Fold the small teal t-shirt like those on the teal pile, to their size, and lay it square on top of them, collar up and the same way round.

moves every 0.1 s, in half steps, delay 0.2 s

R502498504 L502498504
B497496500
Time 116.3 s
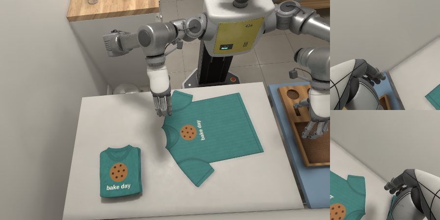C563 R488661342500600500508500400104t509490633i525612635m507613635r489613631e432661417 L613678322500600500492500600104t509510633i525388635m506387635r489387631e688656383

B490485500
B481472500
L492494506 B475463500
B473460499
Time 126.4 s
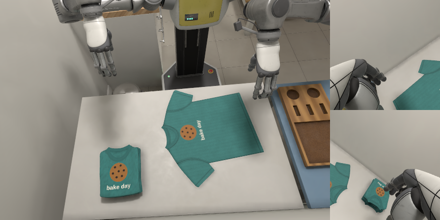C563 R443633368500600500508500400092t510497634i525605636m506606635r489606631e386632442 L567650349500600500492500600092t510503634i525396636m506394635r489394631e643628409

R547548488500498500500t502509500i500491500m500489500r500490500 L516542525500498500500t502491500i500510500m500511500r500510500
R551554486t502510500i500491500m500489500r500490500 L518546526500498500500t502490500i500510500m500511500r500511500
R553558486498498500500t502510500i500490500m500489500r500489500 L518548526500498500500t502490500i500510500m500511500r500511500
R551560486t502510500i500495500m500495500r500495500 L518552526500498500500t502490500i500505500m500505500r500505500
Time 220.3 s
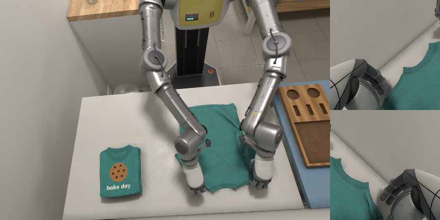C563 R515723275500600494521494402041t514522634i525579635m507579635r489580632e475656383 L575725281500600496505504600041t514478634i525421636m507420636r489420631e599656392

R473442532498490498500e439452505 L510446523496504502500
R461444537500484500500 L518450528502508502500
R448448542504478500500 L527454532504512500500
R442452545506474500500 L535454539504516500500
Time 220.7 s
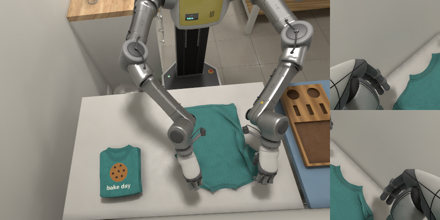C563 R509710281502599489528489405042t514522634i525580635m507580635r489581632e453642384 L577713285499600490508510599042t514479634i525420636m507420636r489419631e616644395

R442462547506472500500 L540460547506520500500
R446474550504472502500 L544466550506520500500
R452482548504474502500 L540470551506518500500
R454488546506474502500 L536474553506516498500e544472526
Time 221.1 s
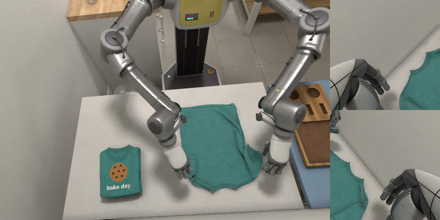C563 R499703290503600492544492411042t514522634i525580635m507580635r489581632e440635389 L584705293498600493520507598043t514479634i525420636m507420636r489419631e627638399

R456490549506474502500 L534478555504516498500e544470530
R458490549506474502500 L533482559504514498500e546478532
R460492549506474502500 L531484563506512498500
R464492545506474504500 L527486562506510500500
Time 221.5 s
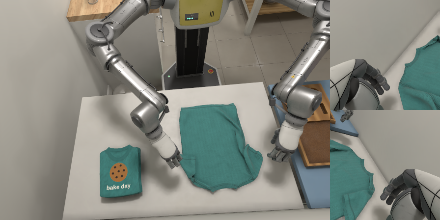C563 R487701302502600496563496422042t514522634i525580635m507580635r489581632e425631397 L593699306499600496533504594043t514479634i525420636m507420636r489419631e643629409

R471494540506478504500 L524490554504510500500
R477498532504482502500 L518494546504508498500
R484498523502488502500 L513496533
R489498515502492500500 L508498521502502500500
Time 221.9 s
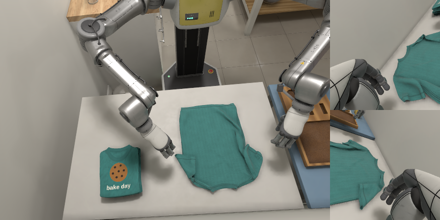C563 R481700309500600499574499432042t514522634i525580635m507580635r489581632e419631400 L598697316499600498539502592043t514479634i525420636m507420636r489419631e650627415

L505498512502502500500
R498498504
hold
hold
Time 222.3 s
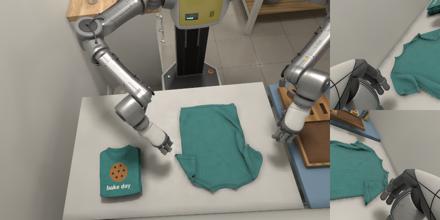C563 R479700312500600500577500436042t514522634i525580635m507580635r489581632e416632402 L599697320500600500540500592043t514479634i525420636m507420636r489419631e654625418

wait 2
L498498502
R500500500
Re511498493
hold
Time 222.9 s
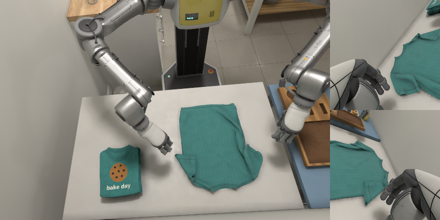C563 R479700312500600500577500436042t514522634i525580635m507580635r489581632e417632402 L599697320500600500540500592043t514479634i525420636m507420636r489419631e653625418

L500498504
hold
R502496504
R502498506 L500500506 B501500500
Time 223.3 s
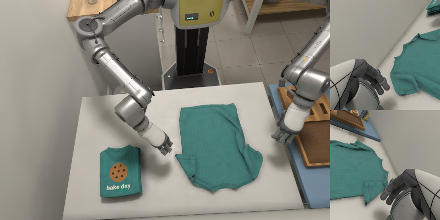C563 R479700312500600500577500436042t514522634i525580635m507580635r489581632e417631402 L599697320500600500540500592043t514479634i525420636m507420636r489419631e654625418

R499498510 L499500510 B503500500
R499498512 L499498512 B505500500
R499498514 L499498514 B507500500
R499498518 L499498518 B508500500
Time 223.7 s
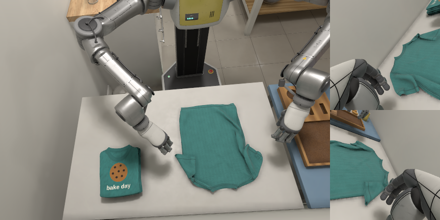C563 R479700312500600500577500436042t514522634i525580635m507580635r489581632e416630402 L599697320500600500540500591043t514479634i525420636m507420636r489419631e654625418

R500498522 L498500522 B509500500
R500498526 L500498524 B511500500
R498498526 L498498526e505492508 B512500500
R498500526 L498500528 B513500500
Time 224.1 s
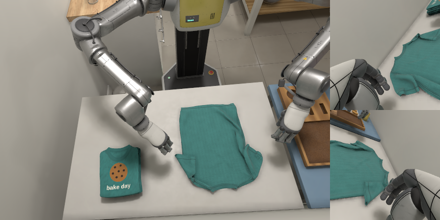C563 R479700312500600500577500436042t514522634i525580635m507580635r489581632e414630401 L599697320500600500540500592043t514479634i525420636m507420636r489419631e656625417

R498498530 L498498530 B514500500
R497496532 L497498532 B515500500
R497498534 L497498534 B515500500
R499500534 L497500534 B516500500
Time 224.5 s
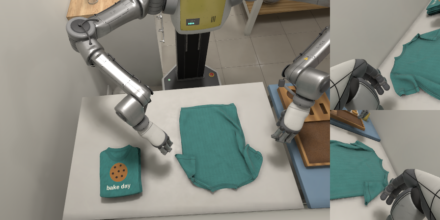C563 R479700312500600500577500436042t514522634i525580635m507580635r489581632e410628398 L599697320500600500540500592043t514479634i525420636m507420636r489419631e660624413

R497498534 L499500534 B516500500
R497498534e491490511 L497498534 B516500500
R497500536 L497498534 B516500499
R499498536 L499498534 B516500499
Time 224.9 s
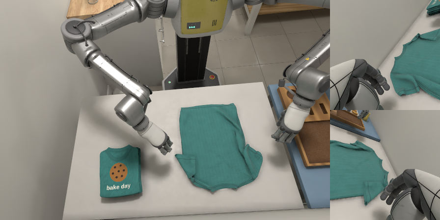C563 R479700312500600500577500436042t514522634i525580635m507580635r489581632e407626395 L599697320500600500540500592043t514479634i525420636m507420636r489419631e664624410

R497500534 L497500534 B516500500
R497498532 L497500532 B515500500
R498498530 L498500530 B514500500
R498498530 L498498530 B514500500
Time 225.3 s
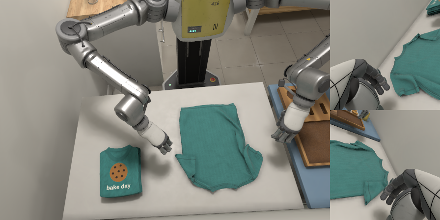C563 R479700312500600500577500436042t514522634i525580635m507580635r489581632e404625392 L599697320500600500540500592043t514479634i525420636m507420636r489419631e668624407

R500498528 L498496528 B513500500
R498498524 L498498524 B511500500
R498500522 L498500522 B510500500
R500498520 L498498520 B509500500
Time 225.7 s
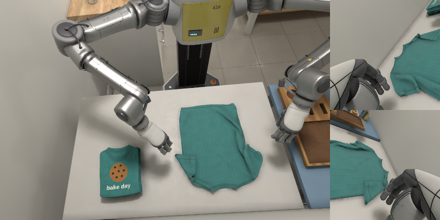C563 R479700312500600500577500436042t514522634i525580635m507580635r489581632e402625390 L599697320500600500540500591043t514479634i525420636m507420636r489419631e670624405

R501498516 L499498518 B508500500
R499498514 L499500514 B506500500
R499498510 L499498510 B504500500
R499498508 L499498508 B502500500
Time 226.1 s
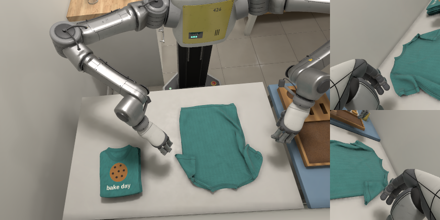C563 R479700312500600500577500436042t514522634i525580635m507580635r489581632e401625389 L599697320500600500540500591043t514479634i525420636m507420636r489419631e672624403

hold
hold
hold
hold
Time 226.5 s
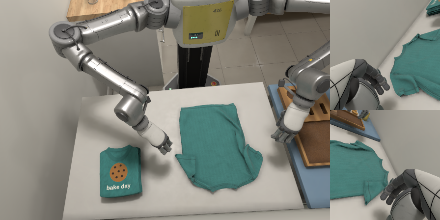C563 R479700312500600500577500436042t514522634i525580635m507580635r489581632e400624389 L599697320500600500540500591043t514479634i525420636m507420636r489419631e672624403

R502500500500498500500t501504500i500497500m500496500r500496500 L494500505500502500500t500497500i500503500m500503500r500503500
R506500498t501505500i500495500m500495500r500495500 L485500511500506500500t501492499i500505499m500503499
R510502497500494500500 L474500518500510500500t500499500i500501500m500501500r500501500
R512504495500492500500t500505499r500498500 L464500523500512500500t500497500i500502500m500501500r500501500
R517506491500490500500t501512498i499494499m500497499 L451504530500516500500t500502500i500499500
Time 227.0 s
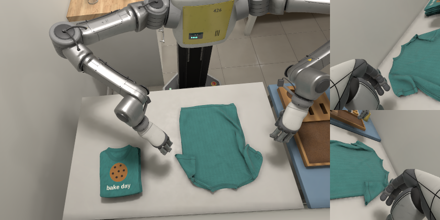C563 R480700312500600500578500437035t514526634i525577635m507576635r489577632e401625387 L597697321500600500543500590035t515474634i525424635m507423635r489422631e672624402

R521508492500488500500t500499500i500499500m499500500 L443506534500522500500t500501500
R523510490500486500500m500501500 L437508537500524500500
R523510488500484500500m500501500 L431508537500524500500
R523510488498484500500 L429510538500524500500e475506464
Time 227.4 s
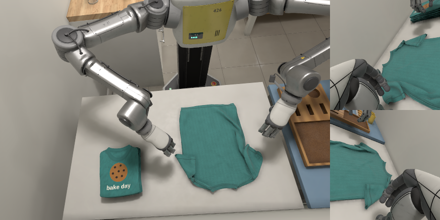C563 R483702310500600500582500443024t516533633i524572635m507574635r489576632e403626384 L587698327500600500553500585036t514475634i525423635m507423635r489422631e670625400

R523510490498484500500 L429510538500524502500e473506464
R523512492500484500500 L427510536500524502500
R525512490500484500500 L427512534500524500500
R525512488500484500500 L427514534500524500500
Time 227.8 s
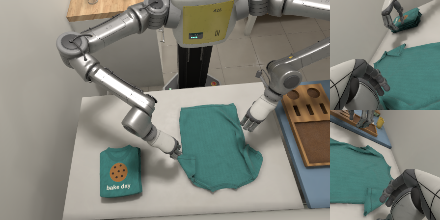C563 R489705306500600500589500455032t515526634i525574635m507575635r489576632e409629377 L570701336500600500570500572036t514475634i525423635m507423635r489423631e664627390

R523512490500484500500 L425514534500524500500
R525512492500482500500 L425514534500524502500
R523514492500482500500 L423514532500524502500e448510454
R525512490500482500500 L421514532500526500500e438506451
